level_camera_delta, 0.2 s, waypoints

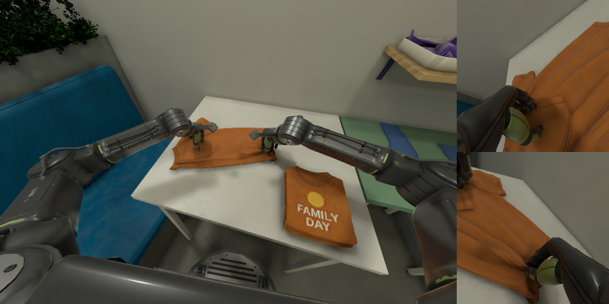R 152 467 421, -1 100 1, -8 -1 100, 0, tips 17 40 125, 21 54 126, 6 51 127, -12 47 122, -28 49 109. L -124 470 456, 0 100 0, -10 0 -100, 35, tips 15 -22 124, 21 -72 125, 4 -72 125, -13 -72 122, -28 -74 109. Base. Head 9 49. Camera 491, 0 75 66, 100 0 0

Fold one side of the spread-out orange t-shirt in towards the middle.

R500500500500500500501t504538479i498478490m499486492r500500500l500500500 L500502501500500500499t500499500i500500500m500500500r500500500l500500500 B500500500 E500500
